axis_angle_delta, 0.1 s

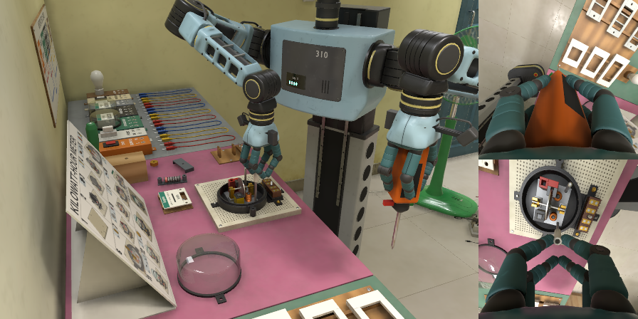R 360 23 127, 0 -1 -100, -97 23 0, 7, tips 18 -12 130, 19 11 130, -19 7 129, -19 -7 129. L 432 393 258, 0 0 -100, 100 -9 0, 19, tips 19 17 130, 19 -18 130, -19 -17 130, -19 17 130. Base. Camera 1070 581 612, -67 -59 -45, -66 75 -1

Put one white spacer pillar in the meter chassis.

right position: 0.1 0.0 -0.4; rotation: -0.23 -0.97 0.01 0.3; gripper: 0.0; thumb: 0.0 0.4 -0.1; index: 0.0 -0.7 -0.3; middle: 0.0 -0.2 -0.1; ring: 0.0 0.2 -0.1
left position: 0.0 0.0 0.1; gripper: 0.5; thumb: -0.1 -2.7 -1.4; index: 0.2 4.3 -3.2; middle: 0.2 4.2 -3.1; ring: 0.2 -4.3 -3.2
base: 0.0 0.0 0.0
